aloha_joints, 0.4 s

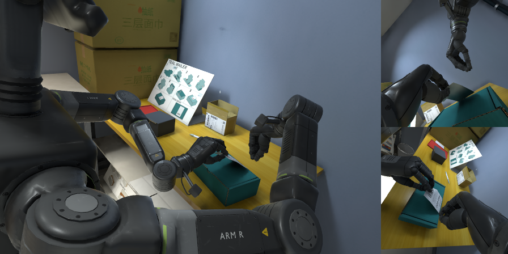R joints 83 23 -45 68 81 -87 -34, 625 -112 158, 0 0 -100, 35 94 0, 0, tips 15 41 124, 21 51 126, 4 49 125, -12 51 121, -28 53 109. L joints 88 14 -110 107 -29 -99 107, 574 -25 137, 91 -4 -42, -42 2 -91, 0, tips 15 -40 124, 21 -50 125, 5 -51 125, -12 -47 121, -27 -49 110. Torso joints 180. Base. Camera 23 -441 549, 62 66 -43, 76 -64 10
[1.529, 0.249, -1.929, 1.865, -0.507, -1.724, 1.862, 0.00, 0.015, -0.040, 0.124, 0.021, -0.050, 0.125, 0.005, -0.051, 0.125, -0.012, -0.047, 0.121, -0.027, -0.049, 0.110, 1.451, 0.407, -0.791, 1.188, 1.410, -1.514, -0.597, 0.00, 0.015, 0.041, 0.124, 0.021, 0.051, 0.126, 0.004, 0.049, 0.125, -0.012, 0.051, 0.121, -0.028, 0.053, 0.109, 0.180, 0.000, 0.000, 0.000]

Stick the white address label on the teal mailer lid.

[1.481, 0.240, -1.968, 1.858, -0.556, -1.759, 1.884, 0.00, 0.016, -0.052, 0.119, 0.020, -0.042, 0.122, 0.004, -0.048, 0.124, -0.012, -0.046, 0.120, -0.027, -0.049, 0.110, 1.391, 0.308, -0.847, 1.217, 1.328, -1.418, -0.512, 0.00, 0.016, 0.044, 0.123, 0.021, 0.048, 0.124, 0.004, 0.049, 0.125, -0.012, 0.052, 0.121, -0.028, 0.053, 0.109, 0.180, 0.000, 0.000, 0.000]
